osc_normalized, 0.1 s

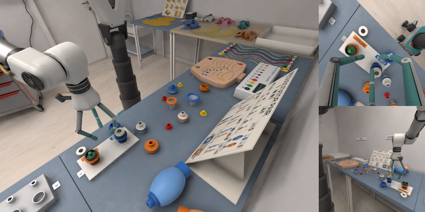R 397 -421 92, 0 0 -100, -16 99 0, 53, tips 0 -33 199, 29 17 199, -28 17 199. Base. Camera 823 -538 540, -52 54 -67, 76 65 -6

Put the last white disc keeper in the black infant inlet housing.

[-0.069, -0.110, -0.036, -0.011, -0.005, 0.129, 0.39, 0.000, 0.000, 0.000, 0.000, 0.000, 0.000, 0.000, 0.000, 0.000, 0.000, 0.000, 0.000]
